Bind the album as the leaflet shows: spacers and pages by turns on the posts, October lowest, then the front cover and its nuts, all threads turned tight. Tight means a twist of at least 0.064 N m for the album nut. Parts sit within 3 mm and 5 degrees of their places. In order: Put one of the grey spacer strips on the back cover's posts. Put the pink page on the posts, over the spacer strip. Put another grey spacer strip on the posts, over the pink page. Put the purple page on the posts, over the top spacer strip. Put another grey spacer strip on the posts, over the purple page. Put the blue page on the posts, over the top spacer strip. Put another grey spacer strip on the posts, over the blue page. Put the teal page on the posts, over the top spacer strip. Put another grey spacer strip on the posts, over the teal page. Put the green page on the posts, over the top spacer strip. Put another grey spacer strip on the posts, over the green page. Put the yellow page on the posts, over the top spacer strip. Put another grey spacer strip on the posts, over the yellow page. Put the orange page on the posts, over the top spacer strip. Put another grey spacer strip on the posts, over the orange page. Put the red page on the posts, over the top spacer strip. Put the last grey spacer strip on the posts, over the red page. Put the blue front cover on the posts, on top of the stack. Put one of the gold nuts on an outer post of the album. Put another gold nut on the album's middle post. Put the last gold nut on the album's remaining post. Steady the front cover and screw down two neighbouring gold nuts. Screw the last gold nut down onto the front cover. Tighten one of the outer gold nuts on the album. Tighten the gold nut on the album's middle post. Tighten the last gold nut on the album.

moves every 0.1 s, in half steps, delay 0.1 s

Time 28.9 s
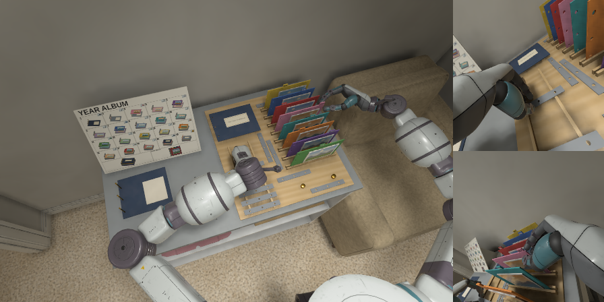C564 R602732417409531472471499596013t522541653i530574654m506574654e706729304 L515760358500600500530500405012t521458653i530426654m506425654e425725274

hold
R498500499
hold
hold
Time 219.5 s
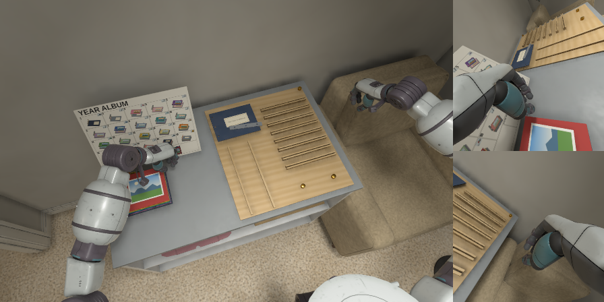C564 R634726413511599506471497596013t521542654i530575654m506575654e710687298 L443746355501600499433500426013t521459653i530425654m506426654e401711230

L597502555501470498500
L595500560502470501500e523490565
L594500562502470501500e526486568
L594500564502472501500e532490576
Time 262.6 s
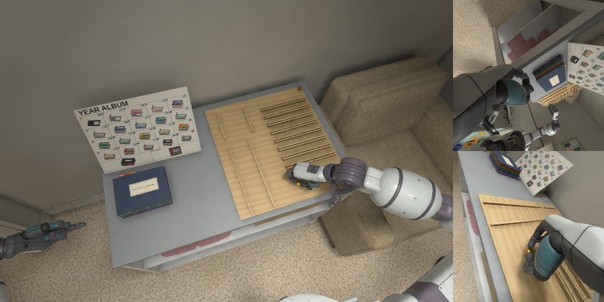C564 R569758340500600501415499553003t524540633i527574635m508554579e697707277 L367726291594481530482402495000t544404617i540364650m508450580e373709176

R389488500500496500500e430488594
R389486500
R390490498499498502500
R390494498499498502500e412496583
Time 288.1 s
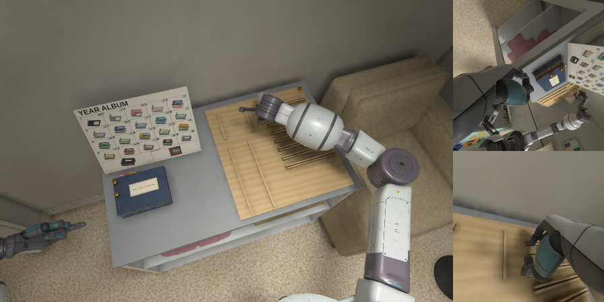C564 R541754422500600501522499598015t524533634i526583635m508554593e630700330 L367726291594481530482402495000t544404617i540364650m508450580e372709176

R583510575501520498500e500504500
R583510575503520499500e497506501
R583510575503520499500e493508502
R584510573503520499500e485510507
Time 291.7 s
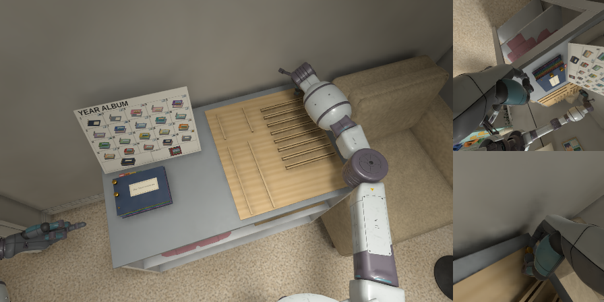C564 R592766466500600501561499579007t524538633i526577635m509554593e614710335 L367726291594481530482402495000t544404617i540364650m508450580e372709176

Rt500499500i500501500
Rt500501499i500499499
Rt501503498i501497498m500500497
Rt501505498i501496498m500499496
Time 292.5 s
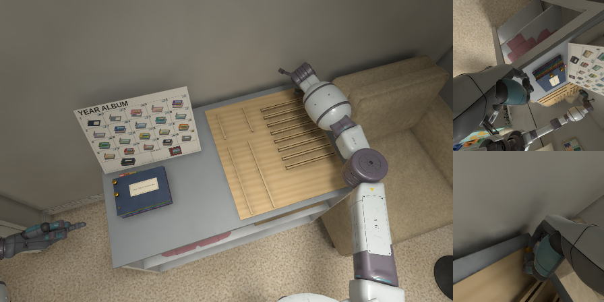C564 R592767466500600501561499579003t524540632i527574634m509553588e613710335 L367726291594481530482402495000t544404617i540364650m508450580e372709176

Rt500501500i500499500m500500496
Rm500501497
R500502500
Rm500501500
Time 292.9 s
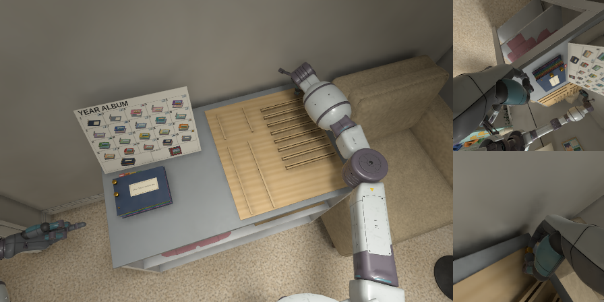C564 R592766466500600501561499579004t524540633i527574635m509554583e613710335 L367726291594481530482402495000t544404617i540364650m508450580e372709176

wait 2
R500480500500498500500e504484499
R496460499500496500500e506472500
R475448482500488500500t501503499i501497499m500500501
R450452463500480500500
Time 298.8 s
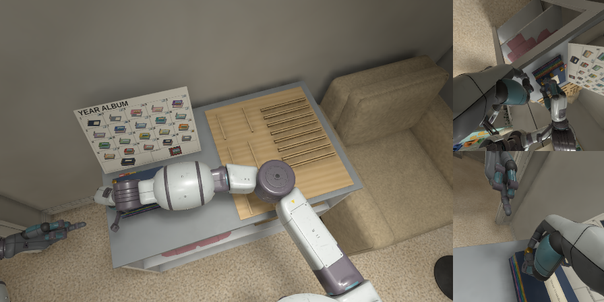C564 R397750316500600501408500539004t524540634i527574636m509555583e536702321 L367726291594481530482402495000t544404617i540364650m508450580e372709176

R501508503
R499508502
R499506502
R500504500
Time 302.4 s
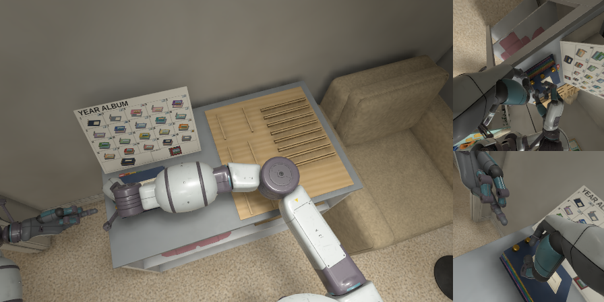C564 R405747323499600501429499571014t524534633i526583635m509554593e539696322 L375728305594481530482402495000t544404617i540364650m508450580e372710186

R556500550500532500500 L533522525
R551504546501530498500 L522522510
R541512538501526498500 L513516505
R525524524501516498500 L506508502
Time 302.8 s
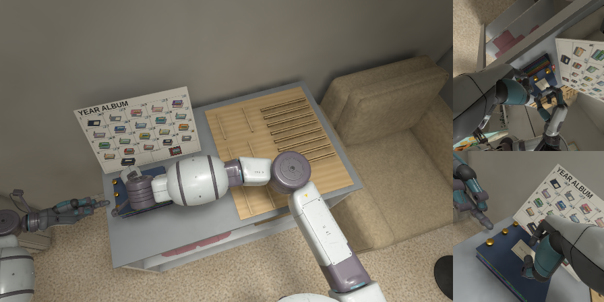C564 R417747334499600501448499586014t524534633i526583635m509554593e547694326 L383732313594482530482402495000t544404617i540364650m508450580e372711189

R511532510e501510503 L502502501
R503528503500502500500e497508501
R500518500
R501510498
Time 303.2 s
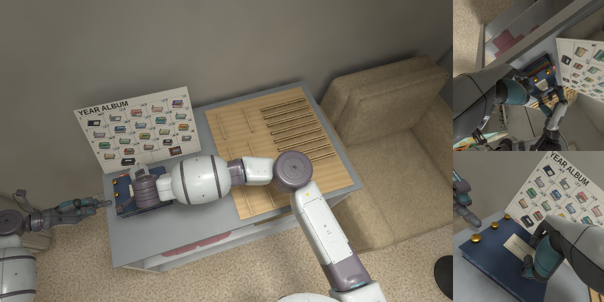C564 R421753337499600501455499589014t524534633i526583635m509554593e549696327 L384733313593482530482402495000t544404617i540364650m508450580e372712189

hold
hold
hold
R499504502
R499510502
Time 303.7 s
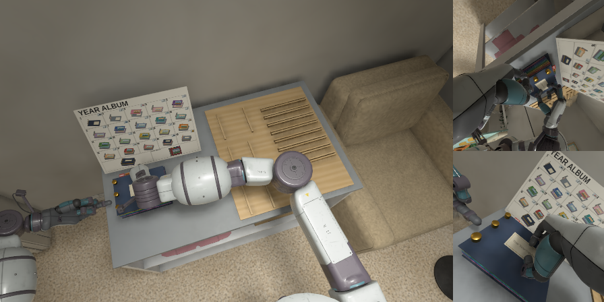C564 R421754337499600501455499589014t524534633i526583635m509554593e549697327 L384733313593482530483402495000t544404617i540364650m508450580e372712189

R500514500
R501514498i500500501
R500520500
R500526500499500497500
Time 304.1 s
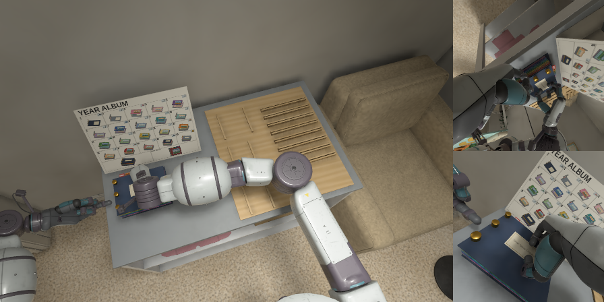C564 R421755337498600501455498589014t524534633i526583634m509554593e549698327 L384733313594482530483402495000t544404617i540364650m508450580e372712189

R500528500
Rt500501500i500499501
Rt500503500i500497500m500500497
Rt501505499i501495500m500499496
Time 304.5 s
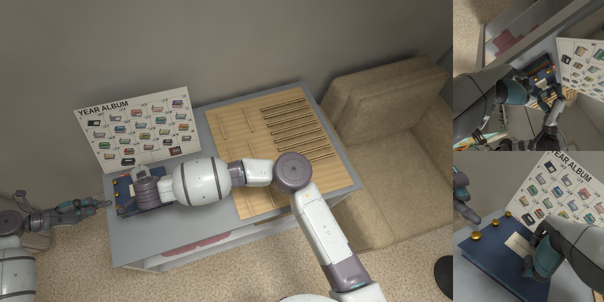C564 R421755337498600501455499590014t524534632i526583634m509554593e548698327 L384733312594482530483402495000t544404617i540364650m508450580e372712189

hold
R499526502m500500496 L505502504
R499530502t500502501i500499501m500500496 L516504508
R500532500m500500496 L524504509
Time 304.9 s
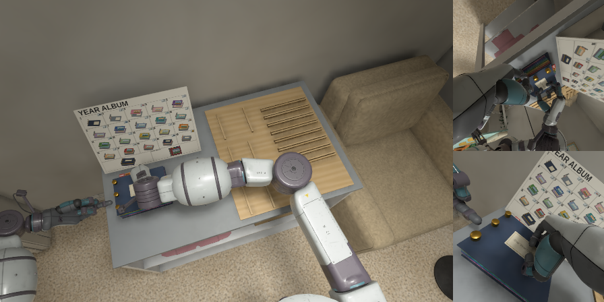C564 R421756337498600501455498590009t525538630i527579632m509554587e548699327 L385733313594482530483402495000t544404617i540364650m508450580e372712188

R500536500t500499502i499501502m500500496 L524504509
R500538500 L518504509e499492496
R500540500t500497503i499501503m500501499 L514506509
R499542502i499502503m500501502 L509504499
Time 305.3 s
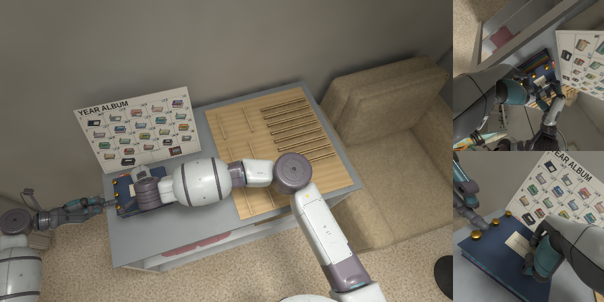C564 R421756337498600501455498589008t524538630i526580632m509554583e548699327 L390733314594482530483402495000t544404617i540364650m508450580e372711188

Rm500501503 L508504479
Rt500497503m500500504 L513504477
R500542500m500500504 L520504492
L528506506i496501501
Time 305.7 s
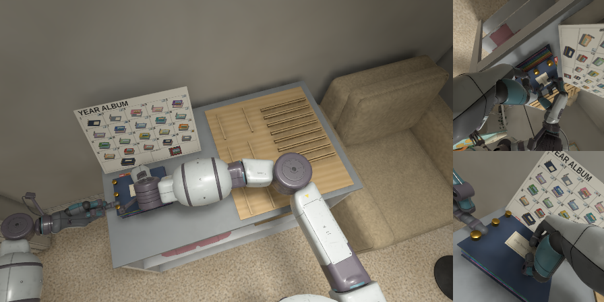C564 R421756337498600501455498589009t524538630i527579632m509554587e549700327 L393733311593482531483402493000t544404617i545363649m508450580e372711183

Rm500500502 L533506510i496502501
Rt500498503i499502503 L535506510i495503501
Ri499501503m500500498 L536506511
Rm500500497 L536504511i492504502
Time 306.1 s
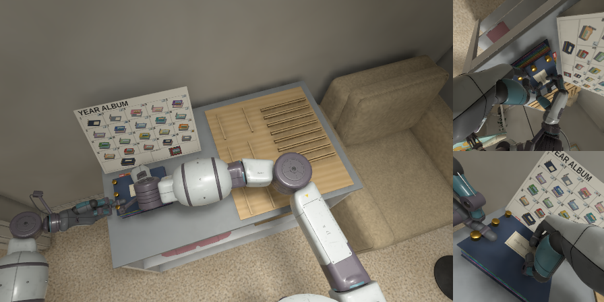C564 R421756337498600501455498589009t524538629i527579631m509554589e549700327 L399733313594483531484402493000t544404617i547363648m508450580e372711183

Rm500500497 L535504510i492504502
Rm500500498 L524504515i491504502
R499542502 L509504529i491503502
L498504542i490502501
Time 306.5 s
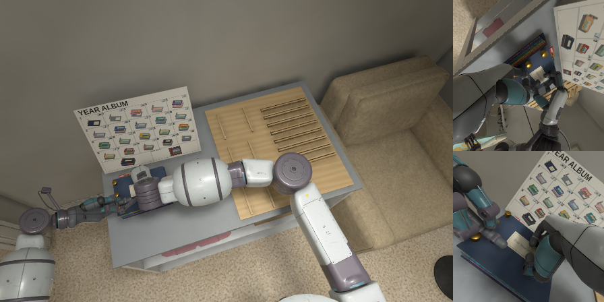C564 R421756337498600501455498589009t524538629i527579631m509554585e549700327 L405733315594483530484401493000t544404617i542365650m508450580e372711184

L485504546
L478506537i502498499
R499544502e496510499 L471506515i503497499e502494518
L462508505i507496499
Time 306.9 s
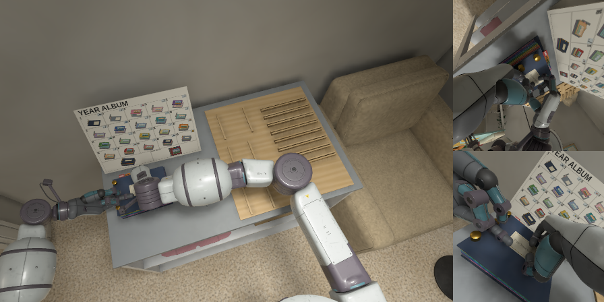C564 R421756337498600502455498589009t524538629i527580631m509554585e548700327 L403733322593482531482402496000t544404617i532367651m508450580e372712192

Rt500498503 L457508501i507496499
R499546502 L460512500i507496499
R499548502m500500499 L460510500i507496498
L458510499i508497498
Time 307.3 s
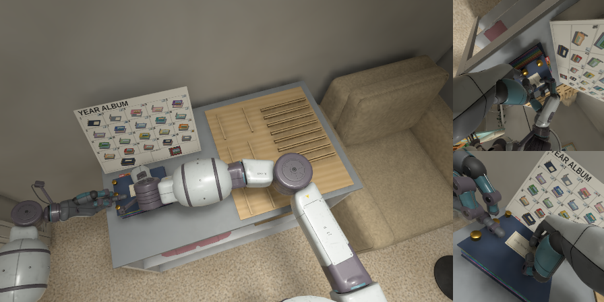C564 R421756337498600502455497589009t524538629i526580631m509554585e548699327 L396732320593481531482402497000t544404617i534365651m508450580e372711192

L458510499i509496498
Rm500500499 L469510493i510497498
L486508480i510498499
L499508468i510498499
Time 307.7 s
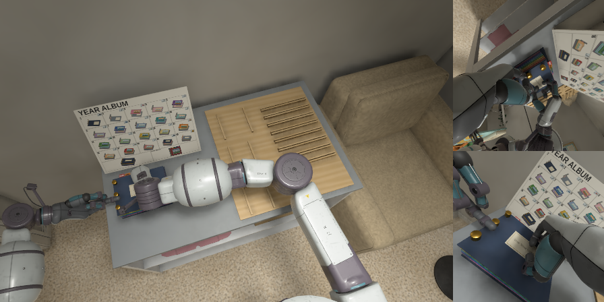C564 R421756337498600502455497589009t524538629i527580631m509554584e548699327 L391733317593481531482402496000t544404617i540363649m508450580e372712192

L507506464
R499546502 L513506475i497501501
L519506494i493502501
L524508509i497502501
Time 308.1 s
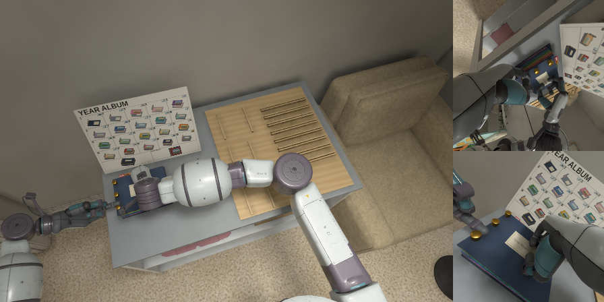C564 R421756337498600502455497589009t524538629i527580631m509554584e549699327 L394733310593482531483402494000t544404617i547361648m508450580e372711183

L531508514i496502501
L534506512i495503501
L534504512i492504502
L534504512i491505502
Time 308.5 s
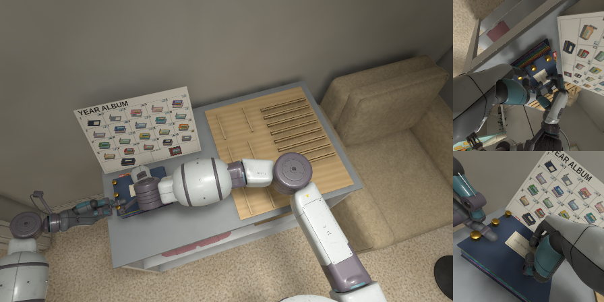C564 R421756337498600502455498589009t524538629i527580631m509554584e549699327 L400733312594483530484402493000t544404617i548362648m508450580e372711183

L534506512i491504502e499496508
L525506518i490504502e500496513
R499544502 L509506529i490503502e499498525
R499544502 L494508540i490501501
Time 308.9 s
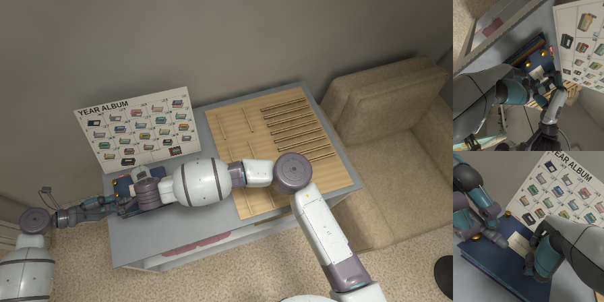C564 R421756337498600502455498589009t524538629i527580631m509554584e548699327 L405733316594483529485401492000t544404617i541367650m508450580e372711185

L483508547i494499500
L478506537i502497499
L471506515i502497499
L463508503i507496499
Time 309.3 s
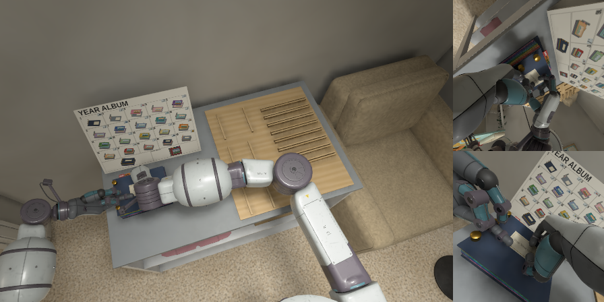C564 R421756337498600502455497589009t524538629i526580631m509554584e548700327 L403732322593482531482402496000t544404617i531367651m508450580e372711192

L457512501i507496498
R499546502 L458510499i507496498
L460510500i508496498
L460510500i509494498
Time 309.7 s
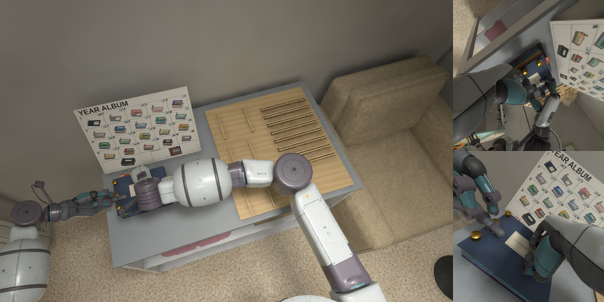C564 R421756337498600502455497589009t524538629i526580631m509554584e548700327 L396732320593482531482402497000t544404617i533367651m508450580e372711192

L458510499i509494497
L467510492i510494497
L486510480i511495497
L497510480i511495497
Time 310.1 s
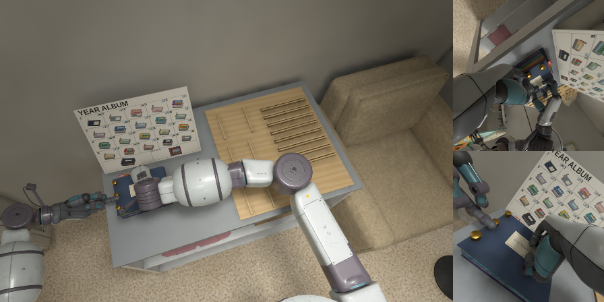C564 R421756337498600502455497589009t524538629i527580631m509554584e548700327 L391732317593481531482402496000t544404617i539366650m508450580e372712192

L497508490i507496498
Li498501501
Li493502502
Li493503502
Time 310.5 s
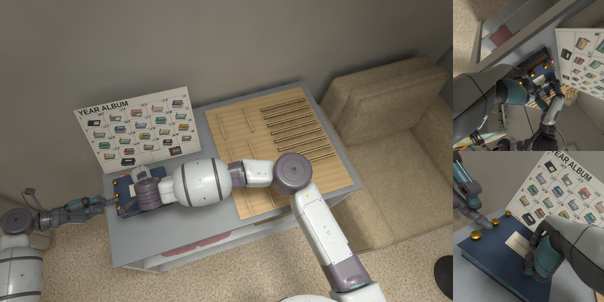C564 R421756337498600502455498589009t524538629i527580631m509554584e548700327 L391733314593482531483402495000t544404617i546361648m508450580e372712188

Li496502501
L496508505
L495510507
L492512510
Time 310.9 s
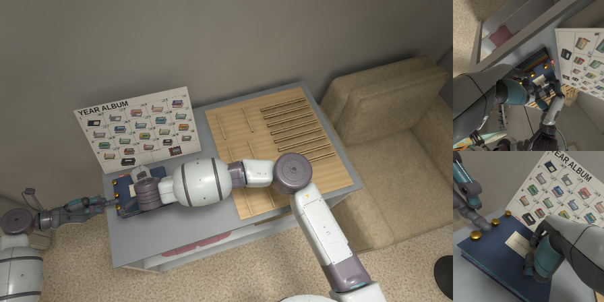C564 R421756337498600502455497589009t524538629i527580631m509554584e548700327 L391733314594482530483402495000t544404617i540364649m508450580e372712188

L492512510
L493508508498500499500
L496506505
L496506505
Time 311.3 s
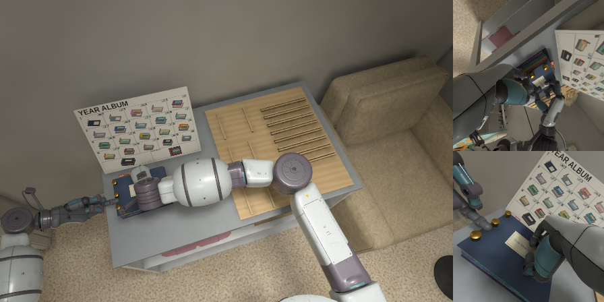C564 R421756337498600502455498589009t524538629i527580631m509554584e548700327 L390734315594482530483402495000t544404617i540364649m508450580e372712189

hold
L500506494
L507506475
L513506475498498499500e500492464
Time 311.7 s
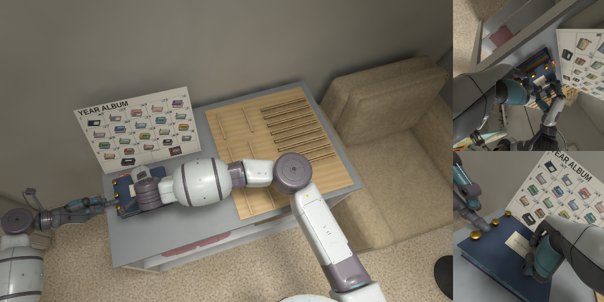C564 R421756337498600502455498589009t524538629i527580631m509554584e549700327 L391734313594482530483402495000t544404617i540364649m508450580e372712188

L521506495e501490481
L528508510
R499546502 L533508514i496502501
Rm500500501 L533508514i495501501
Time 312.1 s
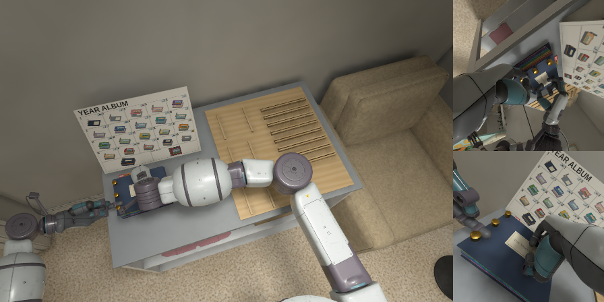C564 R421756337498600502455498589009t524538629i527580631m509554584e549699327 L396733312593483532484402494000t544404617i544363649m508450580e372711183

L534508512i495502501
L534506512i494502501
L536506513
R499544502 L525506520i493501501
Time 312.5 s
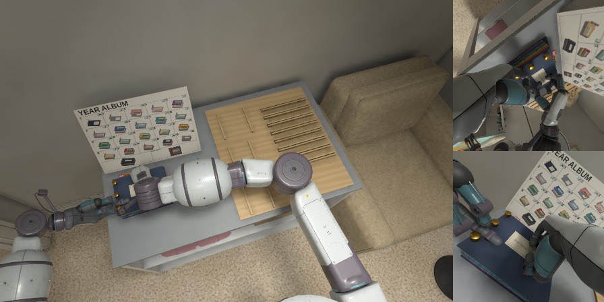C564 R421756337498600502455498589009t524538629i527580631m509554584e548699327 L402734314594483531484401494000t544404617i544364649m508450580e372711183

L507506532i492501501
L493506542i492501501
L485506546i497501500
L477508534i502499500
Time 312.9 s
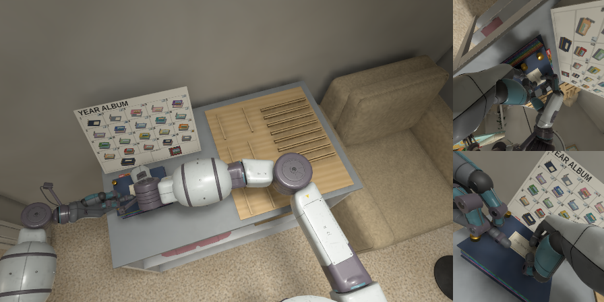C564 R421756337498600502455498589009t524538629i527580631m509554585e548699327 L404733320594483531483402495000t544404617i536365650m508450580e372712189

L469508514i503498499
L460508505i506497499
L457510501i506497499e500494500
R499546502m500500499 L460510500i507497499
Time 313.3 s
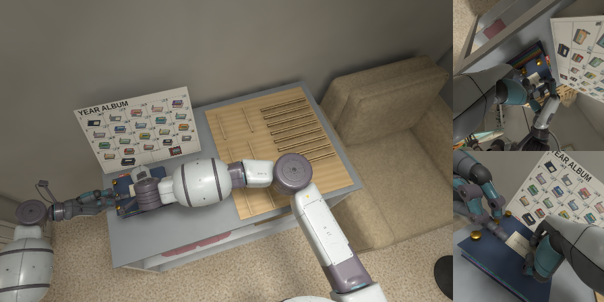C564 R421756337498600502455497589009t524538629i526580631m509554585e548699327 L399733321593482532482402498000t544404617i533365650m508450580e372712192

L460508500i508497498
Rt500498503 L460506500i509498498
L460506500
L469508491i509498499
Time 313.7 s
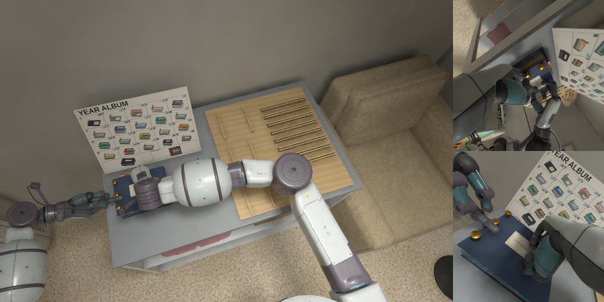C564 R421756337498600502455497589009t524538629i526580631m509554584e548700327 L392733319593482532481402498000t544404617i536364649m508450580e372712193

L487508478i510499499
L501508468i510500500
L509506465
L513506475i497500501
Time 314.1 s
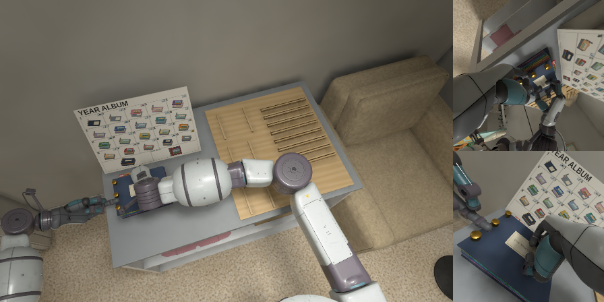C564 R421756337498600502455497589009t524538629i526580631m509554584e548700327 L391734313593482531482402496000t544404617i547363649m508450580e372712188

L520508497i493501501
L526508511i495501501
L531508515i494501501
L533506514i493501500
